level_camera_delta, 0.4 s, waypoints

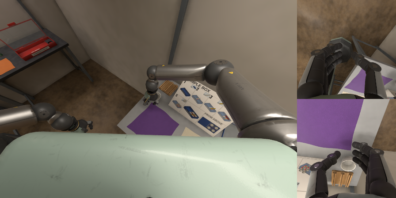R 22 707 352, 0 100 0, -89 0 46, 30, tips 0 -25 145, 23 23 147, 0 23 147, -23 23 147. L -390 680 126, -1 100 1, 34 0 94, 22, tips 0 21 145, 23 -20 147, 0 -19 146, -23 -19 147. Base. Camera 824, 0 88 47, 100 0 0

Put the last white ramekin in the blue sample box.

R571529596501501500500t500501501i500500500m500500500r500500500 L500500500t500500500i500500500m500500499r500500500
